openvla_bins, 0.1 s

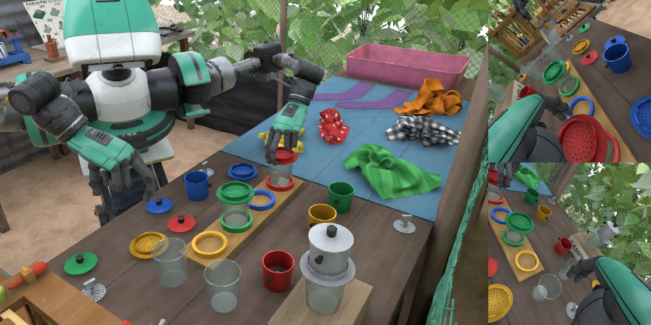R -226 52 759, 1 86 51, 100 4 -9, 81, tips 15 -1 125, 24 95 126, 6 96 126, -10 40 66, -21 39 59. L 100 -28 1099, 1 86 50, 57 -42 71, 81, tips 15 1 124, 24 -95 125, 6 -95 125, -10 -40 66, -21 -39 60. Base. Camera 649, -1 -86 -51

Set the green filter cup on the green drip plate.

128 128 128 128 128 128 217 128 128 128 128 128 128 128 128 128 128 128 128 128 128 128 130 123 123 128 131 130 218 128 128 128 128 128 128 128 128 128 128 128 128 128 128 128 128 128 128
